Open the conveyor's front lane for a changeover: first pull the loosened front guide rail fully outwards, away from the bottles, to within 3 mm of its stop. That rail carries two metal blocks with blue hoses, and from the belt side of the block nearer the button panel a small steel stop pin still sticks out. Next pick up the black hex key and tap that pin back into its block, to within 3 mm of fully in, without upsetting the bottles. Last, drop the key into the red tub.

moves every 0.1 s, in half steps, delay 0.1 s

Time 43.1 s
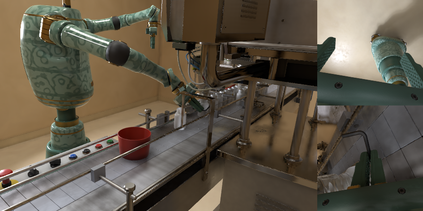C517 R549593526575566494437567460004e458526487 L487536677500600500510500400110e421498703

hold
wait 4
R497498499
hold
hold
R500498500
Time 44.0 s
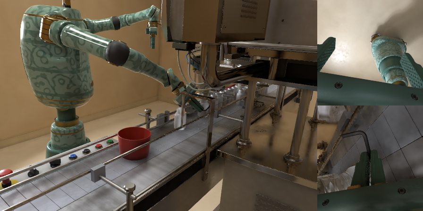C517 R549593525575566494438567459004e458526486 L487536677500600500510500400110e421498703

hold
R494498506
R490498511
R492498510
R494498506
R494500506
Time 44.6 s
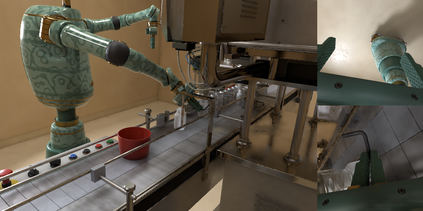C517 R548593527575566493438567459004e458526486 L487536677500600500510500400110e421498703

R493500507
hold
R494500506501498502500
R496500505
hold
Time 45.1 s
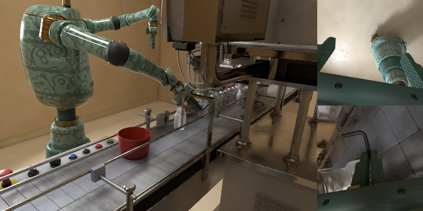C517 R547593527575566493437567459004e458526486 L487536677500600500510500400110e421498703

hold
R497500507
R495500508
R495500510
R495500510
hold
